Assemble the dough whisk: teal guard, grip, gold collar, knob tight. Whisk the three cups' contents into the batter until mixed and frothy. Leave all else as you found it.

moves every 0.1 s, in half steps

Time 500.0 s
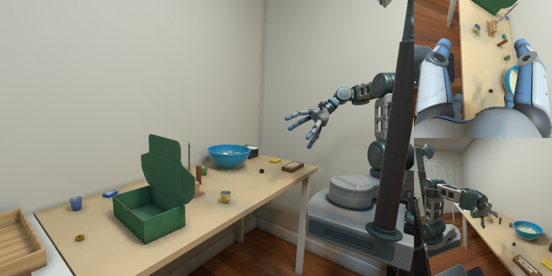C511 R610550543425566495489495599160t500407658i593500658m500593658r407500658e673497490

R500504500
R500498500
R500482500e500482500
R499466499e500464500
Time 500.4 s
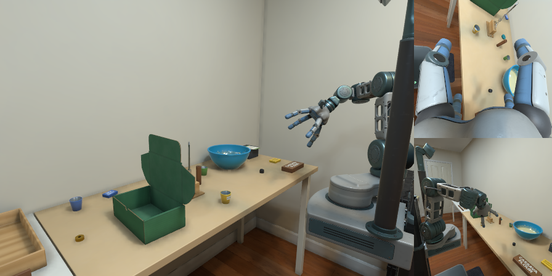C511 R610547543425566495489495599160t500407658i593500658m500593658r407500658e673496490

R499460499e500454500
R500466500e500456500
R500478500e500470500
R500494500
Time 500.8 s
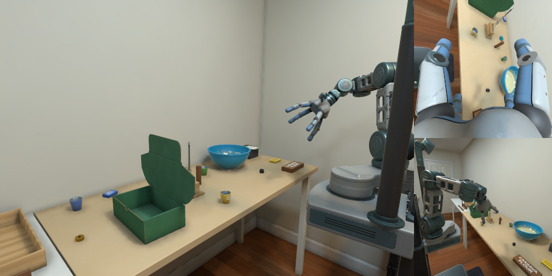C511 R610540543425566495489495599160t500407658i593500658m500593658r407500658e673487489

hold
hold
hold
hold
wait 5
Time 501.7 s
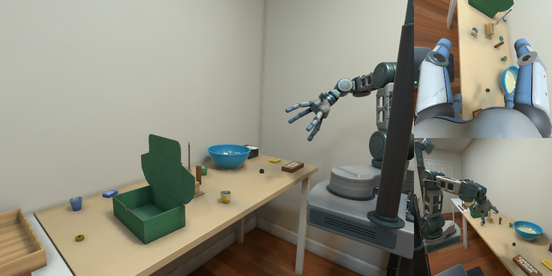C511 R610540543425566495489495599160t500407658i593500658m500593658r407500658e673487490

B502500499
B511500497
B526500494
B540500491
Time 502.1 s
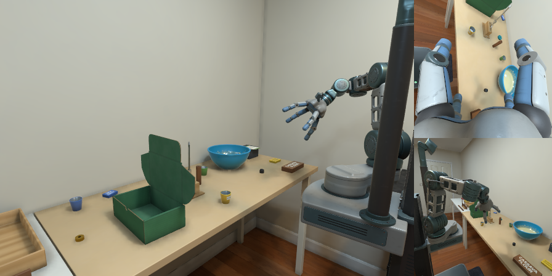C511 R606540548425565496490495599160t500407658i593500658m500593658r407500658e669487493

B550499488
B556499486
B558499487
B555499489
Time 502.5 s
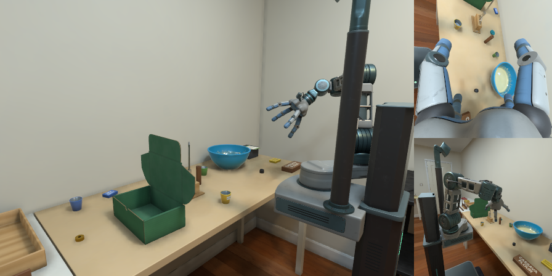C511 R590540565425566499494496600160t500407658i593500658m500593658r407500658e653487507

B547500490
B536500492
B522500495
hold
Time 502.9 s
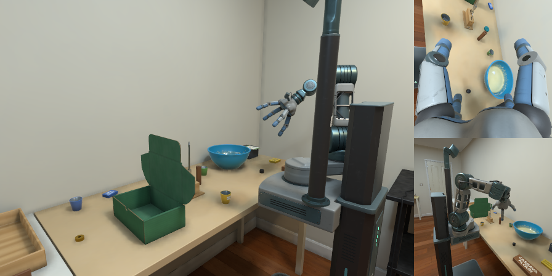C511 R582540575425566500496496600160t500407658i593500658m500593658r407500658e642487517

hold
R477508495507496498500t500502500i498500500m500498500r502500500 B500500500
R445516495514492494500t500512500i488500500m500488500r512500500
R412522493522486488500
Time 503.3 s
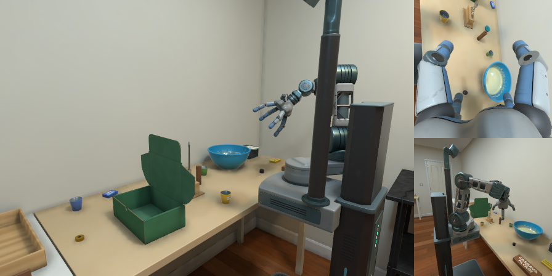C511 R575542575427568501492490599153t500414658i586500658m500586658r414500658e640487516

R398524488530482484500t500511499i489500499m500489499r511500499
R383530485537478480500t500511499i490500499m500490499r510500499
R372532486540474477500t500512500i489500500m500489500r511500500
R372534483541468473500t500513500i488500500m500488500r512500500
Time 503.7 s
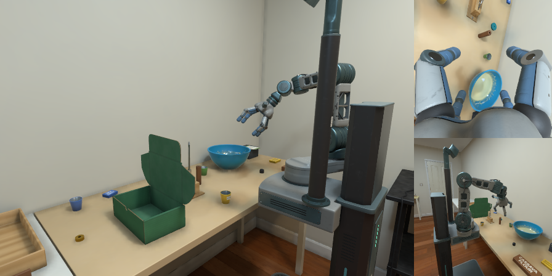C511 R551548572437577507471468590125t500429657i573500658m500573657r427500657e635486514

R372536483540464471500t500513500i488500500m500488500r512500500
R372538483538460470500t500512500i488500500m500488500r512500500
R372540480537458469500t500512500i488500500m500488500r512500500
R372542480534456466500t500512500i488500500m500488500r512500500e387514562
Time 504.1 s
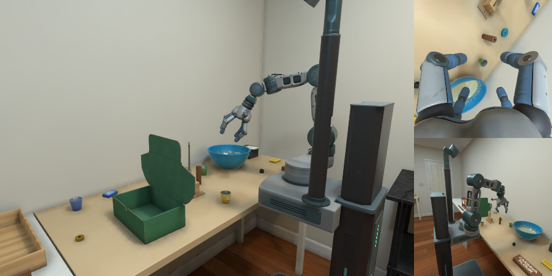C511 R525556568452587512439457567095t500445657i559500658m500559658r441500658e622486527

R372544480530454465500t500512500i488500500m500488500r512500500
R373548482524452465500t500505500i488500500m500488500r512500500
R372550483520450467500t500504500i495500500m500495500r505500500
R375552483516450468500i495500500m500495500r505500500
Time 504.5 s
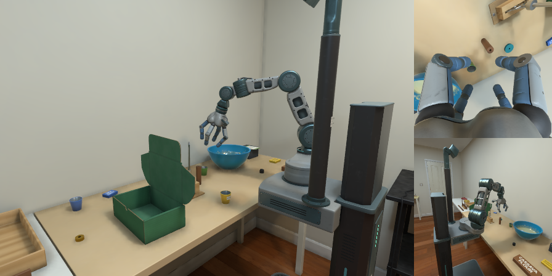C511 R500566565470595513411468534076t500453657i548500658m500548658r452500658e592492538

R377554483511450470500t500505499i495500499m500495499r505500499
R378558486506450473500t500501500i499500500m500499500r501500500
R379562487502450474500i499500500m500499500r501500500
R382564487499454477500
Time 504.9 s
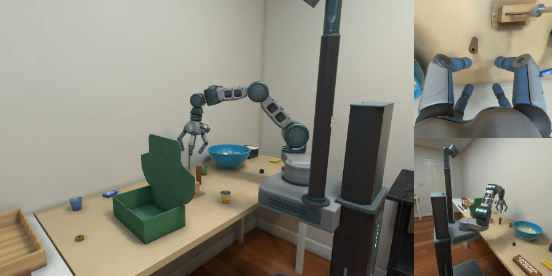C511 R475578562487599508401487498071t500455657i546500657m500546657r454500657e558503543

R385568487498456479500
R391576489493460480500e357586508
R400584490491464483500e367592509
R426586495494470489500e405580503
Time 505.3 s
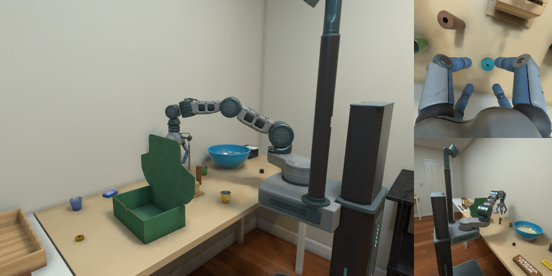C511 R454594560500600500404500471071t500455657i545500657m500545657r455500657e527521545

R452582497497476497500
R477568498500488503500
R493550502
R499528501
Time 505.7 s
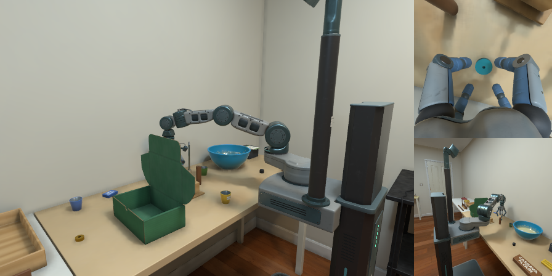C511 R450606559501600500407500463071t500455657i545500657m500545657r455500657e519531545

hold
hold
hold
R501504499
R499510499
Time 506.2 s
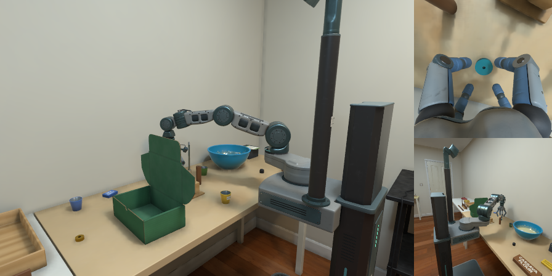C511 R450607559500600500407500463071t500455657i545500657m500545657r455500657e519531545

R499514499
R499514499
R499512499
R499512499
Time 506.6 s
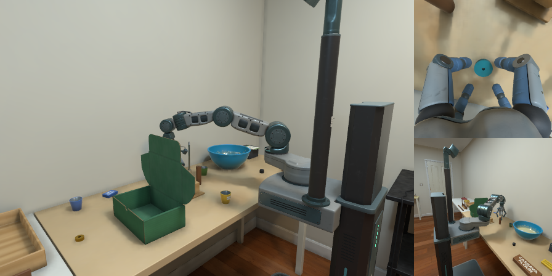C511 R449609559500600500407500463071t500455657i545500657m500545657r455500657e519532545

R499514499
R499514499
R499514499
R499514499
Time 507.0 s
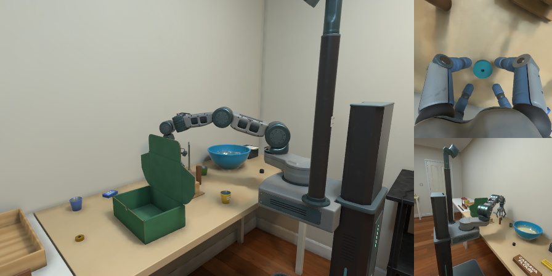C511 R449612558500600500407500463071t500455657i545500657m500545657r455500657e518533545

R499514499
R497514500
R497514500
R500514500
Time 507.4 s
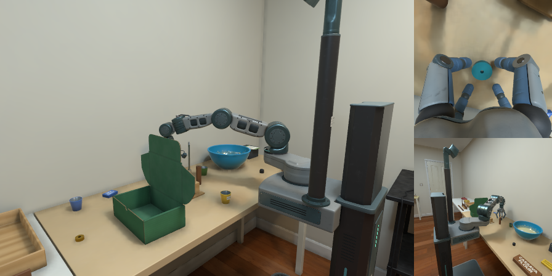C511 R448614558500600500407500463071t500455657i545500657m500545657r455500657e517534545

R501514501
R501514501
R500514500
R500514500
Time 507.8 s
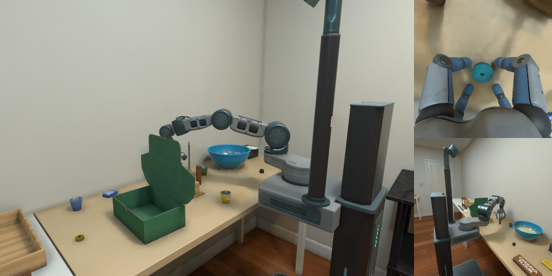C511 R448617558500600500407500463071t500455657i545500657m500545657r455500657e517535545

R500514500
R500514500
R500514500
R500514500
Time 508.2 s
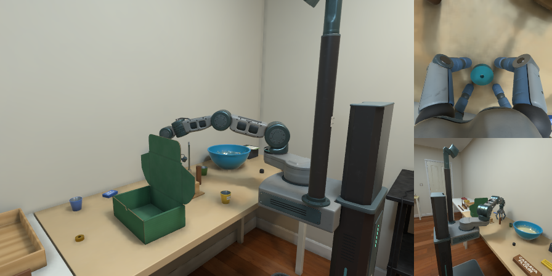C511 R448619558500600500407500463071t500455657i545500657m500545657r455500657e517537545

R500514500
R500502500
hold
hold
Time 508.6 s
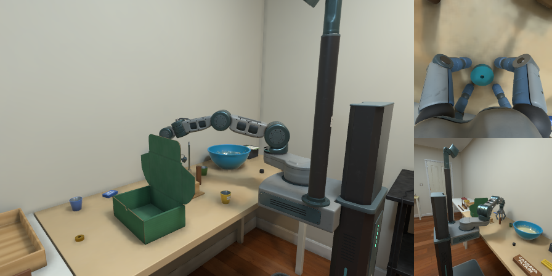C511 R448620558500600500407500463071t500455657i545500657m500545657r455500657e517537545

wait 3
Rt500501500i499500500m500499500r501500500
Rt500512500i488500500m500488500r512500500
hold
Rt500512500i488500500m500488500r512500500
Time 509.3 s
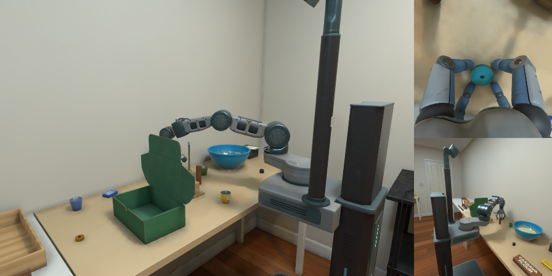C511 R448620558500600500407500463055t500464658i537500658m500537658r463500658e517537545

Rt500505499i492500498m500492498r508500498
Rt500513496i481500493m500481493r519500493
Rt500516493i476500489m500476489r524500489
R500498500t500514494i480500491m500479491r521500491
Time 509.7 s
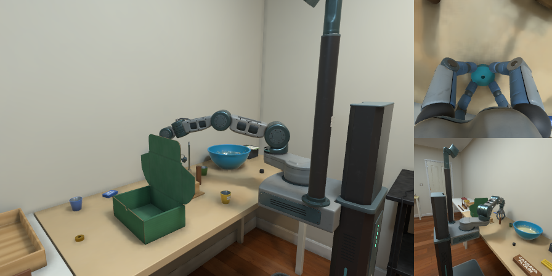C511 R448620558500600500407500463042t500470657i530500656m500531657r469500657e517537545

R500490500t500512495i481500492m500481492r520500492
R500476500i482500493r519500493
R500462500
R500458500
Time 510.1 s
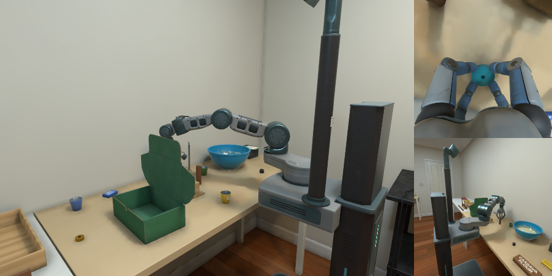C511 R448615558500600500407500463042t500470656i530500656m500531656r469500657e517534545

R500460500
R500468500
R500480500
R500490500t500511496i483500493m500482493r518500492
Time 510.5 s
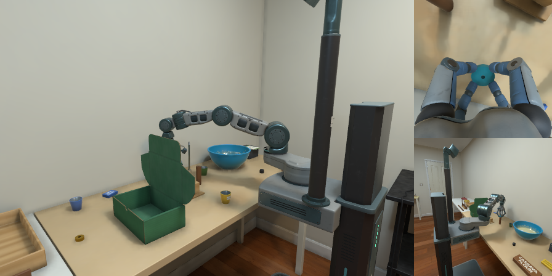C511 R448608558500600500407500463042t500470656i530500656m500531656r469500657e518531545

hold
hold
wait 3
R500504500
hold
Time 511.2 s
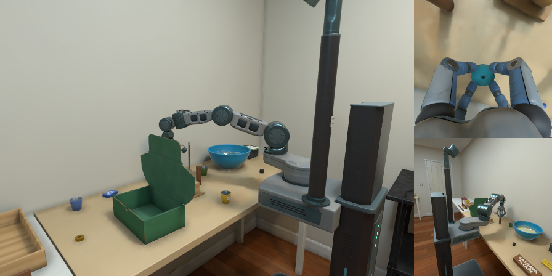C511 R448607558500600500407500463042t500470656i530500656m500531657r469500657e518531545

hold
R501498499
R497478492500498500500
R494450483500496500500
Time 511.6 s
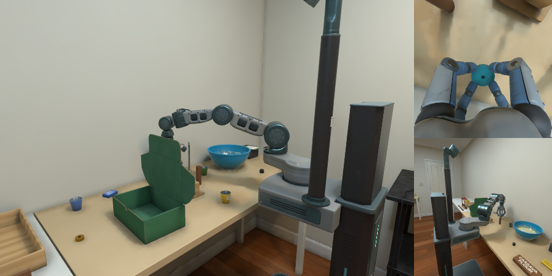C511 R448604557500600500407500463042t500470656i530500656m500531657r469500657e518530544

R490418472500494500500
R493398466500494500500e500462479
R501384457500492500500e507452474
R515382451501490499500e512428463
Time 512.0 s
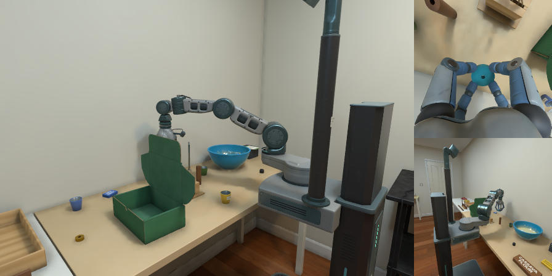C511 R447582550499600500409499458042t500470656i530500656m500531657r469500657e519522540

R531384445500488497500e529406456
R547390440499488499500e543404458
R558398436500490500500e555418461
R564402436500492500500e559424453
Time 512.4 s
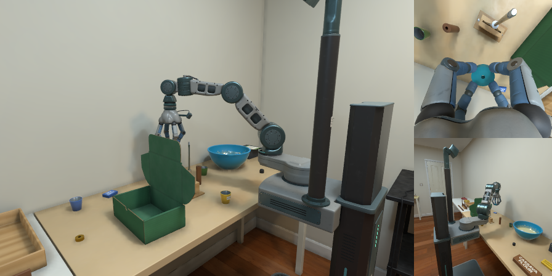C511 R457559537499600500413499451042t500470656i530500656m500531657r469500657e527504532

R564414436500492497500e554428444
R557430438500492497500e550436437
R547460448e544456448
R536486460e534476469
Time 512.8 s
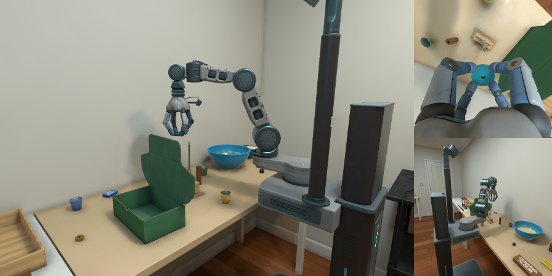C511 R468546526499600500415500447042t500470656i530500656m500531657r469500657e539491521

R520514481500498497500e519490488
R507530493e508498497
R503526497e503500500
Re503500500
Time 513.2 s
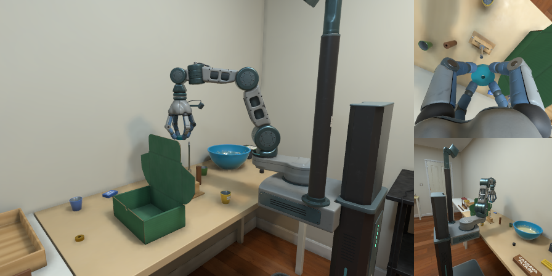C511 R470550524501600500415501447042t500470656i530500656m500531657r469500657e541490520

hold
hold
R506504500
R515506498
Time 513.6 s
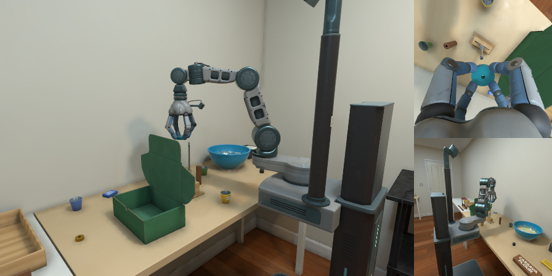C511 R470550524501600500415501447042t500470656i530500656m500531657r469500657e542489520

R525506496
R531506496
R532506497
R530508497
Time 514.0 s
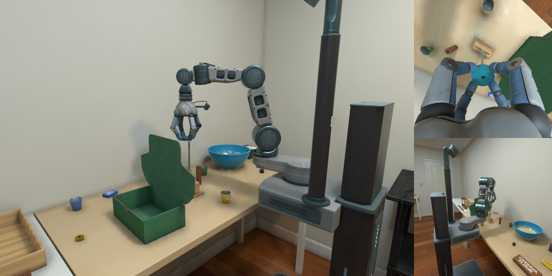C511 R477551523500600500415501447042t500470656i530500656m500531657r469500657e548488520

R520510499
R508512500
R503508500
hold
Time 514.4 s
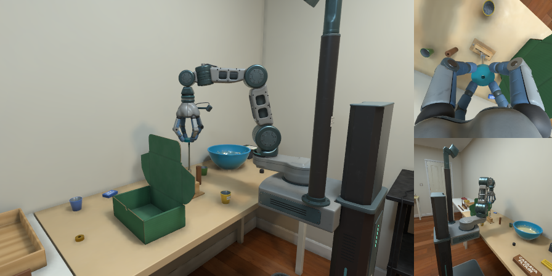C511 R478552523501600500415501447042t500470656i530500656m500531657r469500657e550487520

hold
R503504500
R503506500
R501506499
R500506500
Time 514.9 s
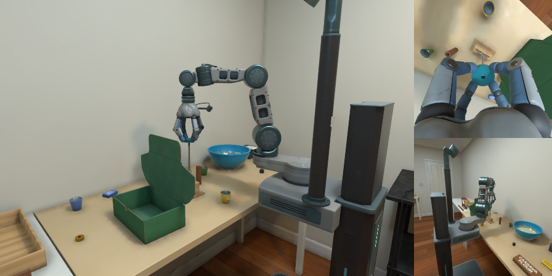C511 R479553523501600500415501447042t500470656i530500656m500531657r469500657e550487520

R500508500
R500508500
R500508500
hold
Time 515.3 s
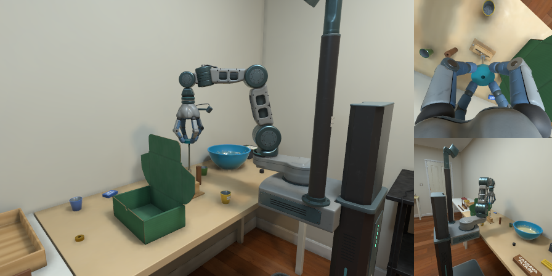C511 R478554523501600500415501447042t500470656i530500656m500531657r469500657e550487520

R501506501
R501506501
hold
hold
